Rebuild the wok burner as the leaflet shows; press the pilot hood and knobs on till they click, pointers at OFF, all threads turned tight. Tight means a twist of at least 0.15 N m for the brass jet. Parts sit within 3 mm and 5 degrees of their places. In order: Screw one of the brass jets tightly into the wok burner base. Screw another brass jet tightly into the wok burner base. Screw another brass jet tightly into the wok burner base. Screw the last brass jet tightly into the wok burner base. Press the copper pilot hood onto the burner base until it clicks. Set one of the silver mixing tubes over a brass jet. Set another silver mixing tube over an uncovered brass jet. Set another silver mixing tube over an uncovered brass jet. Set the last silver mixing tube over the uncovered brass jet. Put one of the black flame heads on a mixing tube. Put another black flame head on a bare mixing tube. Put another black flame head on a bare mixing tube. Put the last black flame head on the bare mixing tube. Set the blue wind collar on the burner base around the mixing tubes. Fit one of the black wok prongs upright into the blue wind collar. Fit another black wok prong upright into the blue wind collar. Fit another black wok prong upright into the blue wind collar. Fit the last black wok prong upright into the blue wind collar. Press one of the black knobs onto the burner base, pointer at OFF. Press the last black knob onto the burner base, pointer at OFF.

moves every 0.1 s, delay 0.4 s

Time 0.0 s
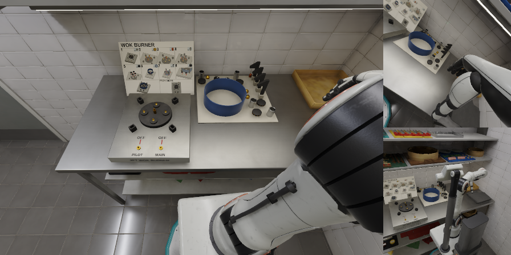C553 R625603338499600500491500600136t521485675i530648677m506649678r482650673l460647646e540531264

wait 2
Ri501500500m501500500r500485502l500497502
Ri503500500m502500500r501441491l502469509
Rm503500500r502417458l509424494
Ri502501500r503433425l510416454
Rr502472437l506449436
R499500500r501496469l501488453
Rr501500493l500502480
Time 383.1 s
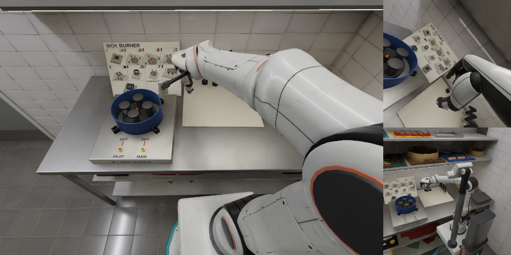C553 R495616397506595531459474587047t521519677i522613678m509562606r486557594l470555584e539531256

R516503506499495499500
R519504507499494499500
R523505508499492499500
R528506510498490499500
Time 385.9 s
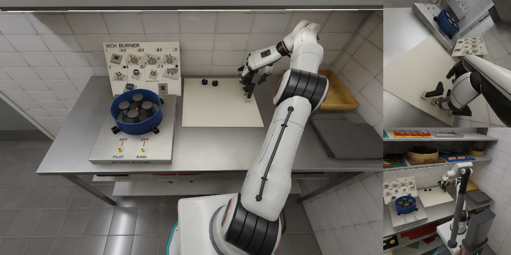C553 R580641431499598520400499500047t521519677i522613678m509562606r486557594l470555584e570573330

R497499498
hold
hold
hold
R500506500t500506500i500495500
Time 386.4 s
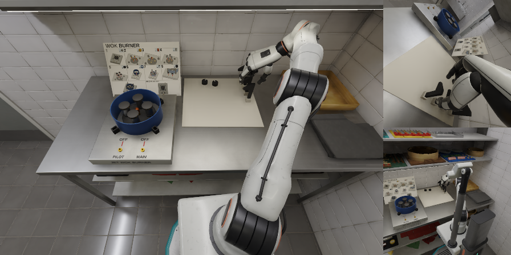C553 R580641431499598520400499500047t521519677i522613678m509562606r486557594l470555584e570572330

R501513500
R501517499t500505500i500495500
R500516499t500504500i500495500
R499514499t500504500i500495500
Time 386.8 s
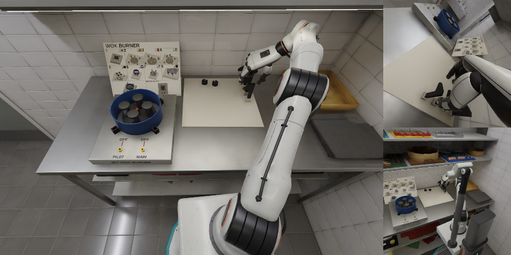C553 R580642431499598520400499500047t521519677i522613678m509562606r486557594l470555584e569572329

R499512499t500505500i500495500
R500506499t500505500i500495500
Rt500499500i500499500
Rt500506499i500493499m500500498r500501499
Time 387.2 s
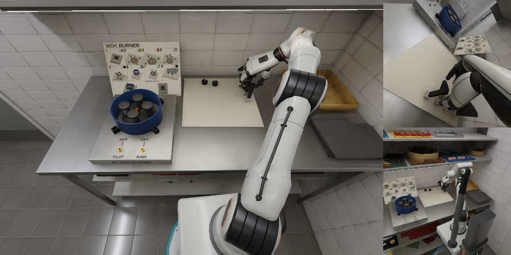C553 R580649431499598520400499500036t521526677i522606678m509562606r486557594l470555584e570573330

Rt501513497i501487497m500499495r500500496l500501497
Rt501519496i501483496r500500496l501500496
Rm500500495r500500496l501501496
Rt501518497i502483497m500500495r500500496l501501496
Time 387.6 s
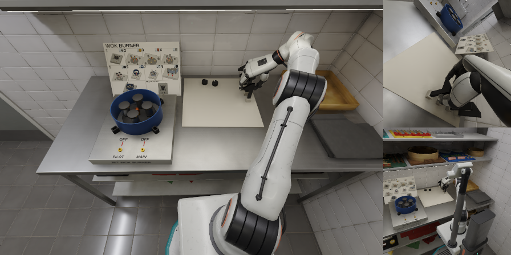C553 R580652431499598520400499500033t521528677i522604678m509562606r486557594l470555584e570574330

Rm500500496r500500496
R499498499m500500496r500501496l500501497
R499494499m500500496r500501496l500501497
R499490499m500500496r500501496l500501497
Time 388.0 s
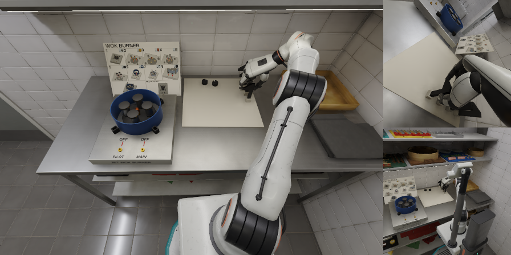C553 R580652431499598520400499500030t521530676i521602678m509561599r486557589l470556580e570574330

R499483499m500501496r499501496l500501497
R499480499
R499481498m500502498r499502498l500501498
R500486498
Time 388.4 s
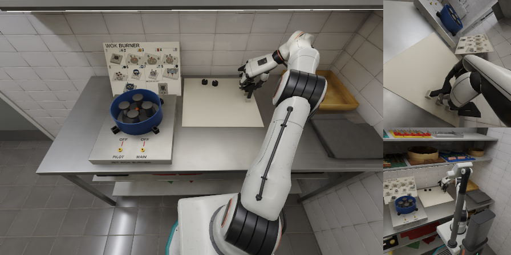C553 R580651431499598520400499500030t521530677i522602678m509561594r486557584l470558575e570574330

hold
R500497499m500501499r500502499
hold
R499498499
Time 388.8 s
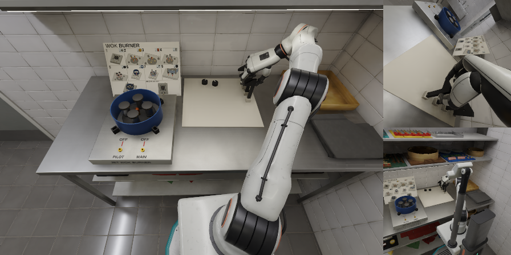C553 R580644431499598521400499500031t522530677i522602678m509563590r486559580l469559573e570572329

hold
R497493497500501500500
R493488495500503500500
R486487491500506499500
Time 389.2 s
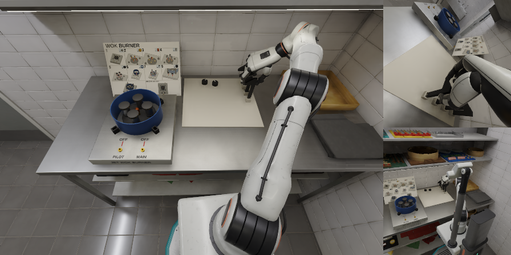C553 R580643431499598520400499500032t522530677i522602678m509564589r486561579l469559572e570573329

R480491487500508500500
R475492483501510500500
R473492481501511500500
R469490479500512500500
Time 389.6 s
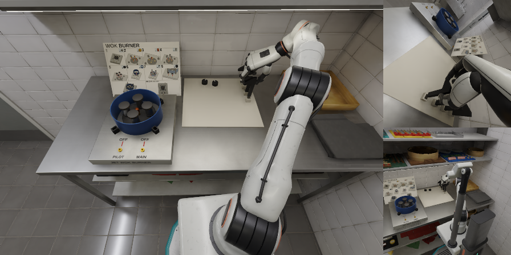C553 R578640429500598520400499503032t521530677i522602678m509564589r486561579l469559572e569570328

R467490478500513501500
R464489476501515501500
R461489474501516500500
R458488471501517500500
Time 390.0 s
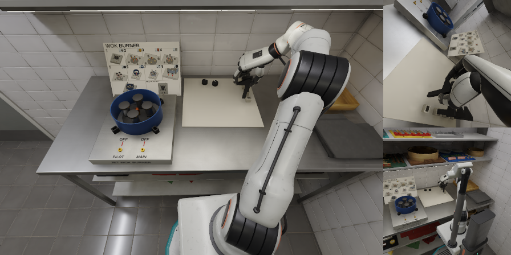C553 R568638423503598520402499519032t522530677i522602678m509564589r486561579l469559572e561554317

R454487470501519500500
R452486469501519500500
R453487470501519501500
R458488474501517501500
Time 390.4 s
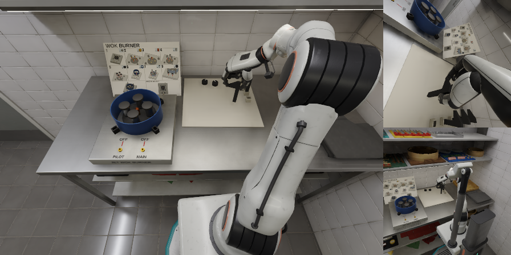C553 R552634412508598519409499542032t522530677i522602678m509564589r486561579l469559572e550541300

R463490478501515500500
R468491482500513500500
R472491485500511501500
R475492487500510501500
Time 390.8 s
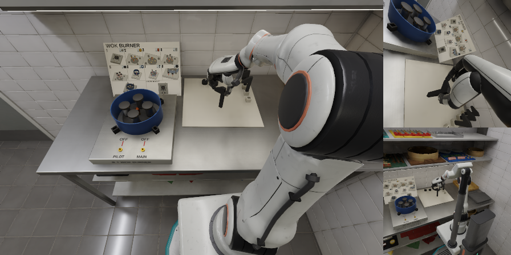C553 R532630400513598517425498567032t522530677i522602678m509564589r486561579l469559572e540532277

R476493488500509500500
R478494490500508500500
R478494490500508500500
R479494490500509501500
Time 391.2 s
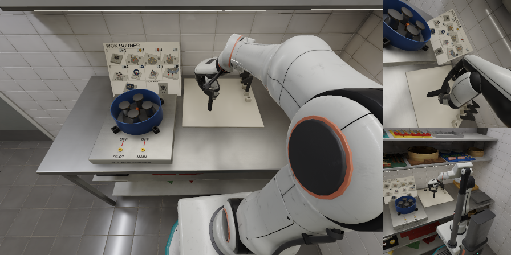C553 R519627392516598515440498580031t522530677i522602678m509564589r486561579l469559572e537531263

R478493491501509501500
R477494491500509500500
R475494490500510500500
R472492490500511500500
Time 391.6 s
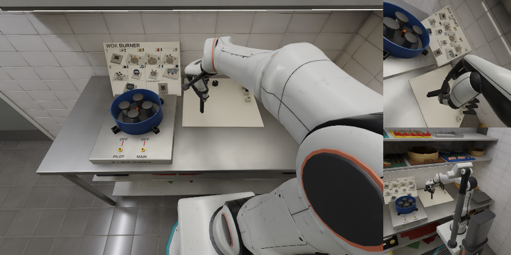C553 R509625388519597513451498587031t522530677i522602678m509564589r486561579l469559572e538531258

R467491489500513500500
R459490488500516499500
R451489487501519499500
R445487487501521499500
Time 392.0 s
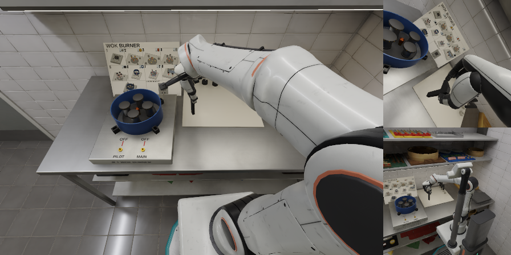C553 R499623384520597510464498593031t522530677i522602678m509564589r486561579l469559572e540531256

R443487488500522500500
R443488490499522500500
R446489491499521499500
R451490492499519499500
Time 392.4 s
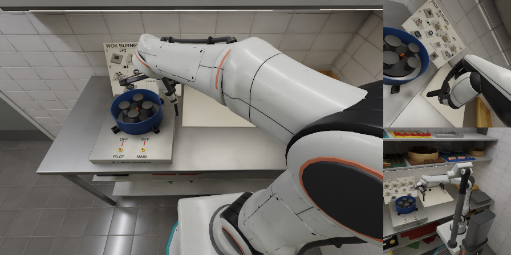C553 R480618379523597507489496599031t522530677i522602678m509564589r486561579l469559572e538531262

R455491494499517499500
R459492495498516499500
R463493495498514500500
R466494495499513500500
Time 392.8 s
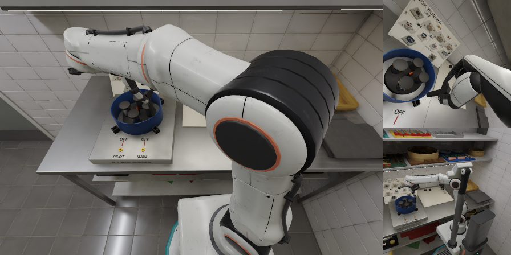C553 R457613374525597500522494597031t522530677i522602678m509564589r486561579l469559572e521534276

R470494495499512499500
R471497496499511499500
R474500496499510500500
R476505496498510500500
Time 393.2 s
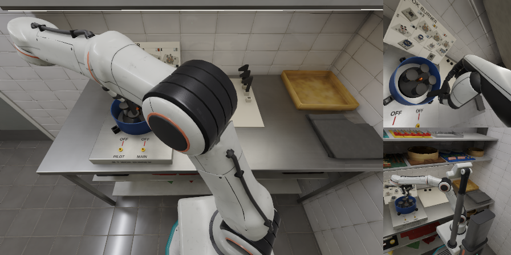C553 R439609372525597494544494590031t522530677i522602678m509564589r486561579l469559572e502542286

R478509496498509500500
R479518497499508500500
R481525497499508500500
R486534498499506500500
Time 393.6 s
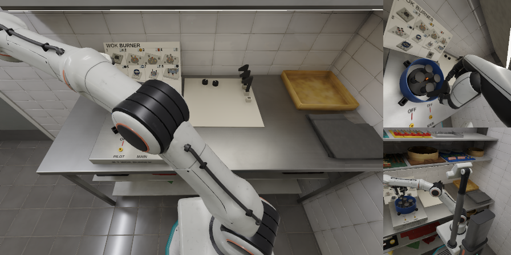C553 R426608370524597490559493581031t522530677i522602678m509564589r486561579l469559572e486555293

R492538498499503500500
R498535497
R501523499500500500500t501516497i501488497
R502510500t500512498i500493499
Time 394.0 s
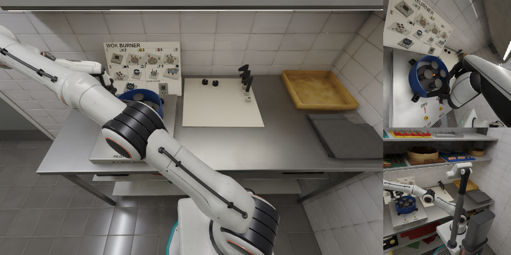C553 R416617369523596487568494573031t521531677i522602678m509564589r486561579l469559572e473573300

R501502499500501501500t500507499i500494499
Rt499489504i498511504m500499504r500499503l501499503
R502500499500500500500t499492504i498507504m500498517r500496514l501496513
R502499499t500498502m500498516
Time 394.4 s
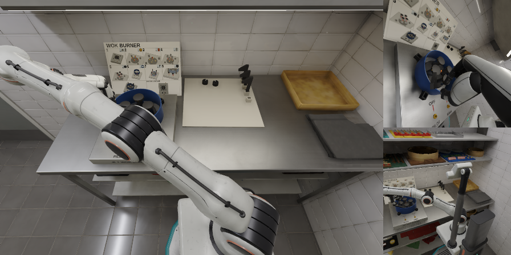C553 R415629368523596486570494571004t522549673i524584674m509564589r486561579l469559572e471576300

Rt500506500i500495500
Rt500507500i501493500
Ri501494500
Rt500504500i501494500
